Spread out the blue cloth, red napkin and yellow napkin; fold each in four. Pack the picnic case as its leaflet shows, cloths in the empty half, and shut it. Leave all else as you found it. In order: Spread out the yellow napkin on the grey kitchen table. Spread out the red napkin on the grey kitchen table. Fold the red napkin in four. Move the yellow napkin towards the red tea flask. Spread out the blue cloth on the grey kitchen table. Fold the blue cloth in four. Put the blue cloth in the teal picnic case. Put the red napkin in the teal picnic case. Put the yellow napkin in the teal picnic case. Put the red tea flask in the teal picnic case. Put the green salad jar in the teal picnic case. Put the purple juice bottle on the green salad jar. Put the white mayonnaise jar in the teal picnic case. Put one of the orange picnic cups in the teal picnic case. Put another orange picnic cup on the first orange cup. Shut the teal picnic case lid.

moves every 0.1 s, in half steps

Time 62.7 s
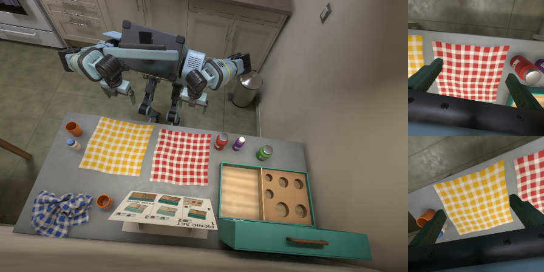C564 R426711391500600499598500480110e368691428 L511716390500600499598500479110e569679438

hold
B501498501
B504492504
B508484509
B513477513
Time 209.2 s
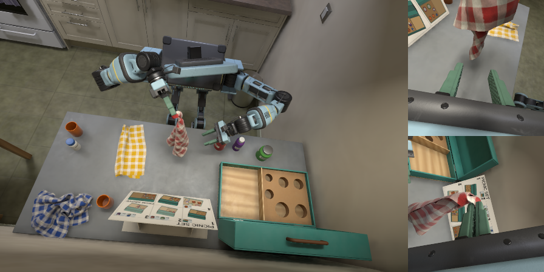C564 R492668351549543424493415448002e409695407 L529734358417552480478501598045e635715413

L486468525493486526500
L487466527493486526500
L487466527493486526496
L487466527493486526500e517506523
L487468527492488524500e514504520
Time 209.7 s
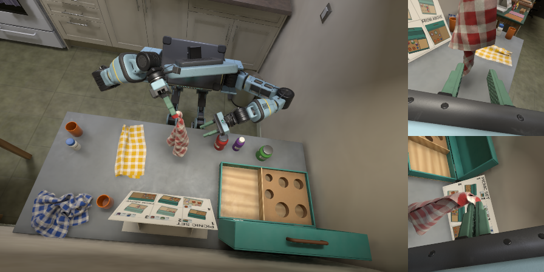C564 R492668351549543424493415448002e409695407 L525726365411530466465501594041e641716420

L490474522494490520500e509502515
L493480516497492515500
L496490509500496508500
hold
hold
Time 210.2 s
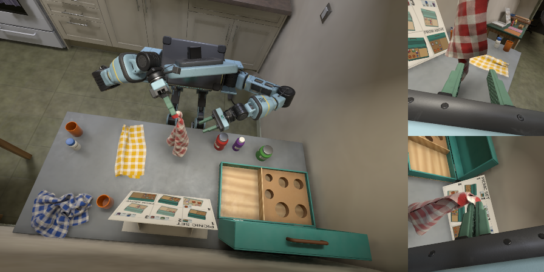C564 R492668351549543424493415448002e409695407 L524722368410521461460500592041e642715423

hold
R498500498498502500500 L498502498
R495500497498504500500 L495502497500500500497e499510492
R488500492500506498500 L489500496
R484502489500510500500 L485500495
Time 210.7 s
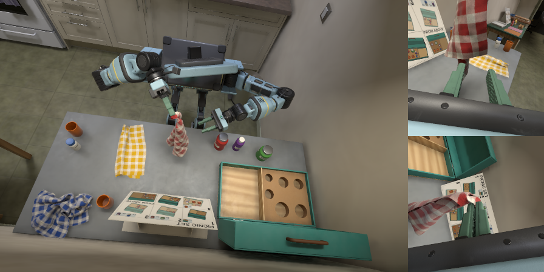C564 R491668350547542422491415448002e408695408 L522722367410521461461500592038e642716421

R477504486500514500500 L478500494e490504480
R472502483500518500500 L474502493e482510471
R466502480500520500500e498502500 L470502489e482506467
R463502478500522500500e505508493 L468500490500500500497e477500466
R463504478500524500500e505506493 L468502490500498498500e474500470
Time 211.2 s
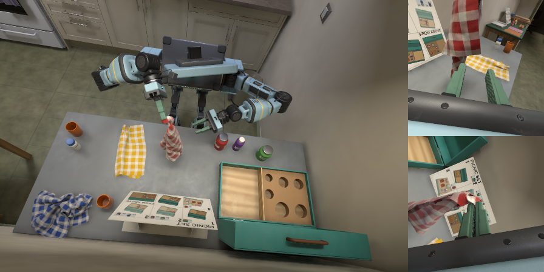C564 R482669345533542415482415450002e408695408 L515722365410521461460500592035e637717414

R463504478500524500500 L467504488502492498500e473502466
R463504478500524500500 L467502488502488498500
R463502478500524500500 L467502488502488498500
R464504480500524500500 L469502486504488497500
R466502484498522500500 L469502486504486497500
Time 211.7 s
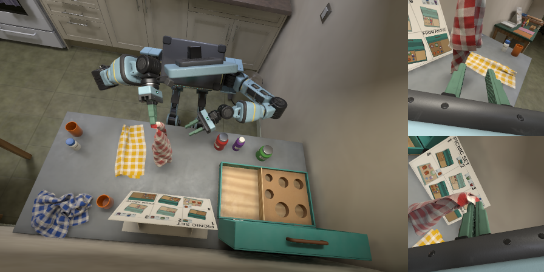C564 R473670339513542410472415455002e408694408 L506723361415524453451499587035e628719405

R469502486498522500500 L467502488502486498500
R471502489500522500500 L467502488501486496500
R476502492500524500500 L469502488503486495500e456490470
R477502494500524500500 L469502488504486497500e458486473
R478502494500524500500 L469502488502486498500
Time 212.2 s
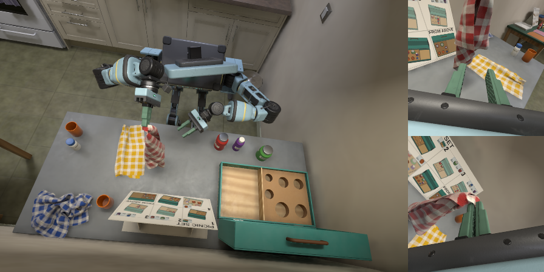C564 R466670337494542410463415463002e410693408 L497724358423528443440498580035e617718396

R479502496500522500500 L467502488501488496500
R479502496500522500500 L467502486503488495500
R477502496500524502500 L469502486504486497500
R477502496500524500500 L469502488502486498500
R479502498500522500500 L469502488501486496500
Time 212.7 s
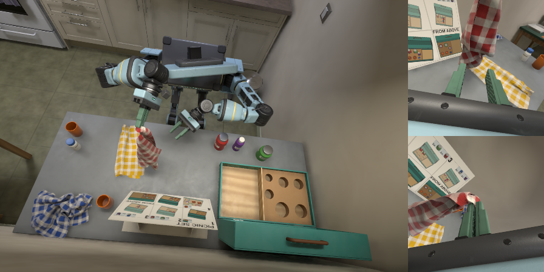C564 R460671335475542413456415471002e413690408 L489724354431531434431499572035e605716390

R477502496500522500500 L469502488503486495500e448480485
R477502496500524500500 L469502488504486497500
R479502498500524500500 L469502488502486498500
R479500498498522500500 L469502488501488496500
R479502498500520500500 L470502489503488495500
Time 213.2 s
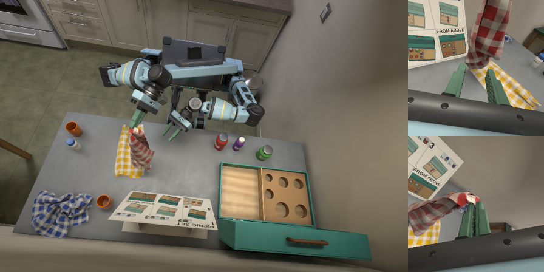C564 R454671335458542420451415481002e417688408 L480725351441535427422500563035e591712386

R482500499500518500500 L474502491504488497500
R486500501500516502500 L480502492502490498500
R490502500500512502500 L484502493500494498500
R494502499500508500500 L489500496500496500500
R496500499500506500500 L493500497
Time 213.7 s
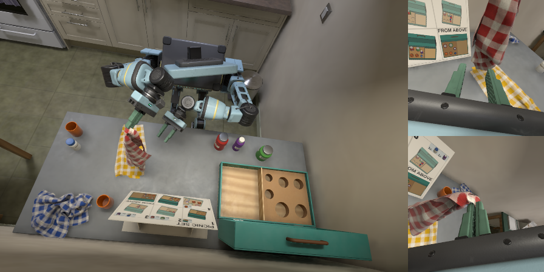C564 R451672334449542425449415487002e420687407 L476725349447537424418500557035e582711385

R498500498
hold
hold
hold
hold
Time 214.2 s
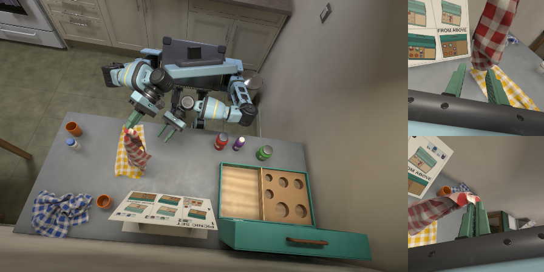C564 R451672334448542426449415487002e420687407 L476725349447537424418500557035e582711385

hold
hold
hold
hold
hold
